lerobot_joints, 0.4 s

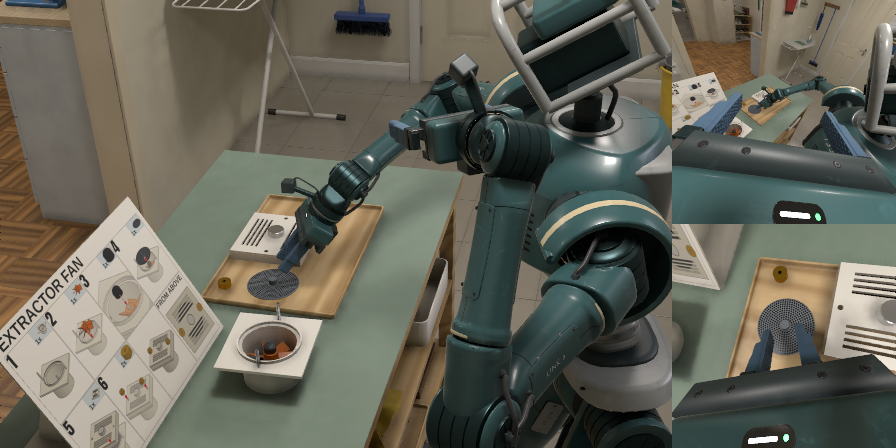R joints 44 68 -67 114 -144 50 53, 499 -307 58, 63 6 -77, 10 -99 1, 31. L joints 75 48 2 128 -58 84 19, 254 148 561, 26 -93 -27, -96 -27 0, 110. Torso joints 464. Base. Camera 388 1225 1091, 0 -85 -53, -100 3 -5
{"right_j1.pos": 44.1, "right_j2.pos": 68.3, "right_j3.pos": -67.2, "right_j4.pos": 113.7, "right_j5.pos": -144.4, "right_j6.pos": 50.1, "right_j7.pos": 52.9, "right_grip.pos": 29, "left_j1.pos": 75.5, "left_j2.pos": 48.2, "left_j3.pos": 2.2, "left_j4.pos": 127.9, "left_j5.pos": -58.4, "left_j6.pos": 83.6, "left_j7.pos": 19.3, "left_grip.pos": 100, "t1.pos": 463.9, "forward.pos": 0.0, "left.pos": 0.0, "turn_left.pos": 0.0}

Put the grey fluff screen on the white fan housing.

{"right_j1.pos": 44.0, "right_j2.pos": 64.9, "right_j3.pos": -67.5, "right_j4.pos": 108.9, "right_j5.pos": -144.9, "right_j6.pos": 48.8, "right_j7.pos": 51.6, "right_grip.pos": 29, "left_j1.pos": 75.5, "left_j2.pos": 48.2, "left_j3.pos": 2.2, "left_j4.pos": 127.9, "left_j5.pos": -58.3, "left_j6.pos": 83.5, "left_j7.pos": 19.4, "left_grip.pos": 100, "t1.pos": 463.9, "forward.pos": -0.1, "left.pos": 0.2, "turn_left.pos": 0.0}
